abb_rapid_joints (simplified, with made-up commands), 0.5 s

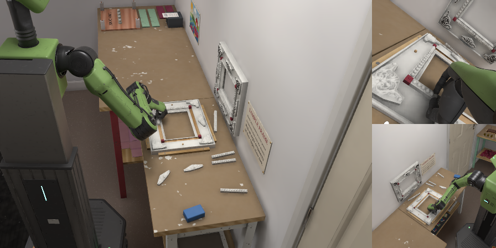R joints -19 39 115 -94 93, 325 -423 17, 0 0 -100, 20 -98 0, 3, tips 18 33 106, 18 58 108, 6 45 63, -10 43 56. Torso joints 726. Base. Camera -1088 -513 1171, 77 -3 -64, -1 -100 3
MoveAbsJ [-19.0,39.2,115.3,-93.6,92.8], v10, fine, tool0;
g_MoveTo 3.0;
Set_thumb [17.8,33.5,106.2];
Set_index [18.3,58.4,107.6];
Set_middle [6.5,44.5,62.8];
Set_ring [-10.2,43.0,55.5];
Set_torso [726.2];
Set_base [0.0,0.0,0.0];

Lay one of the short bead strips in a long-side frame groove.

MoveAbsJ [-19.1,39.3,115.6,-93.8,92.9], v10, fine, tool0;
g_MoveTo 7.8;
Set_thumb [17.8,29.7,106.4];
Set_index [17.3,62.4,107.7];
Set_middle [6.5,44.1,63.1];
Set_ring [-10.1,43.1,55.5];
